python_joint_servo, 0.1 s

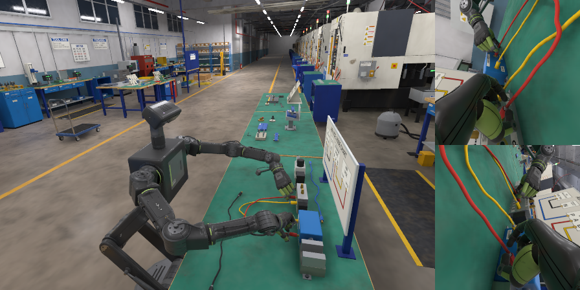R joints 77 43 -77 73 116 -45 -85, 640 -167 38, 54 15 -83, -1 99 17, 7, tips 20 31 105, 19 61 108, 6 45 62, -10 43 56, -22 42 51. L joints 72 35 -69 75 99 -45 -72, 642 93 37, 55 -15 -82, 1 99 -17, 8, tips 18 -30 106, 18 -63 108, 7 -43 74, -10 -41 65, -21 -38 59. Torso joints 340. Base. Camera 592 -1008 743, -25 90 -36, 97 25 -5
right.servo_j([1.347, 0.757, -1.341, 1.279, 2.022, -0.788, -1.487])
right.gripper.move(0.007)
right.move_thumb(0.020, 0.031, 0.105)
right.move_index(0.019, 0.061, 0.108)
right.move_middle(0.006, 0.045, 0.062)
right.move_ring(-0.010, 0.043, 0.056)
right.move_little(-0.022, 0.042, 0.051)
left.servo_j([1.263, 0.609, -1.202, 1.314, 1.729, -0.787, -1.255])
left.gripper.move(0.008)
left.move_thumb(0.018, -0.030, 0.106)
left.move_index(0.018, -0.063, 0.108)
left.move_middle(0.007, -0.043, 0.074)
left.move_ring(-0.010, -0.041, 0.065)
left.move_little(-0.021, -0.038, 0.059)
torso.move(0.340)
base.move(0.000, 0.000, 0.000)

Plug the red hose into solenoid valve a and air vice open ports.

right.servo_j([1.349, 0.754, -1.341, 1.275, 2.022, -0.791, -1.486])
right.gripper.move(0.006)
right.move_thumb(0.020, 0.032, 0.105)
right.move_index(0.018, 0.061, 0.108)
right.move_ring(-0.011, 0.043, 0.056)
right.move_little(-0.021, 0.042, 0.051)
left.move_ring(-0.010, -0.040, 0.066)
left.move_little(-0.021, -0.039, 0.059)
